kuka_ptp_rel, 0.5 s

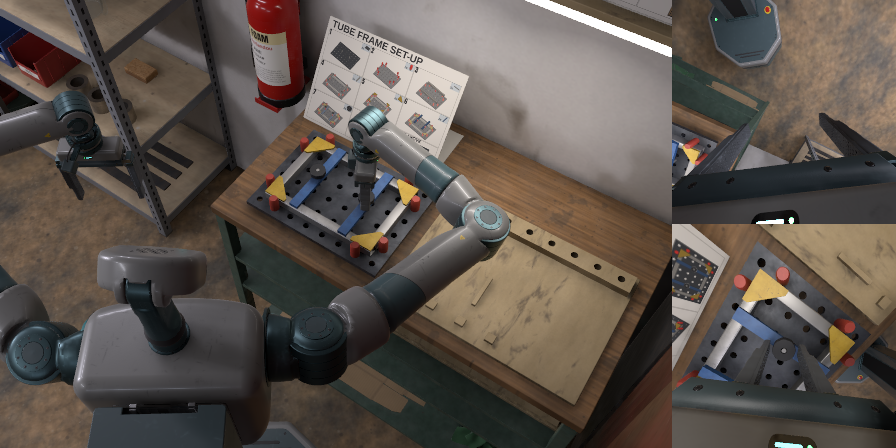R joints 77 54 -73 102 -96 98 145, 600 -352 95, 0 0 -100, -99 15 0, 51. L joints 115 47 -102 116 -72 89 -114, 524 236 237, 0 0 -100, 0 100 0, 128. Torso joints 710. Base. Camera -451 -288 1510, 57 1 -82, -2 -100 -2

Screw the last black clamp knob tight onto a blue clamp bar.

R: PTP_REL {A1 10.71, A2 -3.54, A3 1.28, A4 -5.21, A5 6.57, A6 8.83, A7 -0.19}
L: PTP_REL {A1 -0.20, A2 0.04, A3 -0.17, A4 0.11, A5 -0.25, A6 -0.25, A7 0.02}
SET_torso({t1 2.6})
